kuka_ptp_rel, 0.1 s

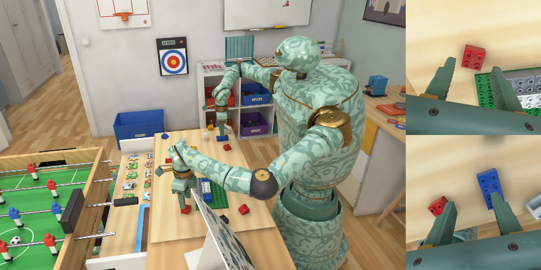R joints 106 70 -102 134 -128 98 -140, 396 -278 79, 1 1 -100, -7 -100 -1, 47. L joints 87 30 -72 77 112 -116 59, 614 197 64, 0 0 -100, -40 -92 0, 48. Torso joints 199. Base. Camera 603 981 780, -7 -87 -49, -99 11 -4

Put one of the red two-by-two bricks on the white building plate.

R: PTP_REL {A1 -0.54, A2 1.41, A3 -0.68, A4 -0.05, A5 -0.58, A6 -0.96, A7 -2.39}
L: PTP_REL {A1 -0.01, A2 -0.01, A3 0.01, A4 -0.05, A5 -0.01, A6 0.01, A7 -0.04}
